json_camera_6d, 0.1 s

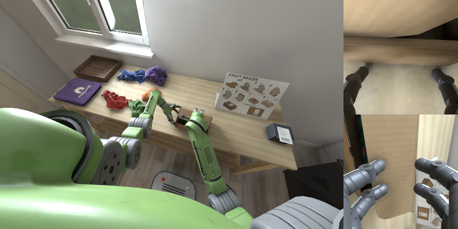R 156 18 719, 22 -13 97, 24 -95 -19, 35, tips 18 -26 147, 18 25 147, -18 25 147, -18 -26 147. L 43 23 920, 64 58 51, -33 80 -50, 126, tips 19 81 142, 18 -89 137, -18 -53 151, -18 53 151. Base. Head 17 57. Camera 1618, 0 -54 -84
{"right": {"position": [0.156, 0.018, 0.719], "rotation": [-0.945, -0.276, 0.174, 0.244, -0.952, -0.187], "gripper": 0.035, "thumb": [0.018, -0.026, 0.147], "index": [0.018, 0.025, 0.147], "middle": [-0.018, 0.025, 0.147], "ring": [-0.018, -0.026, 0.147]}, "left": {"position": [0.043, 0.023, 0.920], "rotation": [0.699, -0.152, -0.699, -0.329, 0.799, -0.503], "gripper": 0.126, "thumb": [0.019, 0.081, 0.142], "index": [0.018, -0.089, 0.137], "middle": [-0.018, -0.053, 0.151], "ring": [-0.018, 0.053, 0.151]}, "base": [0.000, 0.000, 0.000], "head": [0.302, 1.000]}

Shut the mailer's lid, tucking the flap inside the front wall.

{"right": {"position": [0.159, 0.018, 0.733], "rotation": [-0.945, -0.277, 0.174, 0.261, -0.959, -0.109], "gripper": 0.036, "thumb": [0.018, -0.027, 0.147], "index": [0.018, 0.026, 0.147], "middle": [-0.018, 0.024, 0.147], "ring": [-0.018, -0.025, 0.147]}, "left": {"position": [0.044, 0.024, 0.921], "rotation": [0.700, -0.151, -0.698, -0.330, 0.799, -0.503], "gripper": 0.126, "thumb": [0.019, 0.068, 0.147], "index": [0.018, -0.064, 0.147], "middle": [-0.018, -0.053, 0.151], "ring": [-0.018, 0.053, 0.151]}, "base": [0.000, 0.000, 0.000], "head": [0.302, 1.000]}
